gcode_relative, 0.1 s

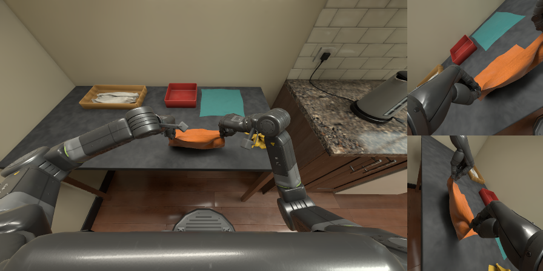R 415 -81 134, 13 16 -98, 63 75 21, 0, tips 8 47 122, 21 46 124, 1 54 127, -13 47 122, -28 49 109. L 418 136 129, 1 0 -100, -99 11 -1, 0, tips 16 -39 124, 22 -51 126, 4 -47 125, -13 -47 122, -28 -49 109. Base. Head 0 53. Camera 67 1 593, 60 0 -80, 0 -100 0

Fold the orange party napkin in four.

T1 G91 G1 X-2.8 Y-0.2 Z-1.5 A0.0 B0.0 C0.0 S0.4
T2 G91 G1 X-2.8 Y-0.2 Z-1.9 A0.0 B0.3 C0.0 S0.0
